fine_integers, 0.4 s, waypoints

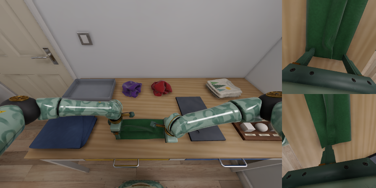R 374 -139 46, 26 1 -97, 97 0 26, 0. L 409 131 17, -1 0 -100, -100 0 1, 90. Base. Head 0 46. Camera 145 0 599, 70 0 -72, 0 -100 0
37379,-13871,4558,20817,20906,2803,0,40902,13092,1729,22140,-22197,-172,8995,0,0,0,-13,7998

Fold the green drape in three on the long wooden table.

37847,-13906,4609,21105,21311,2188,1200,40868,13139,1615,22107,-22168,-254,8973,-3,-11,-2,-15,7998
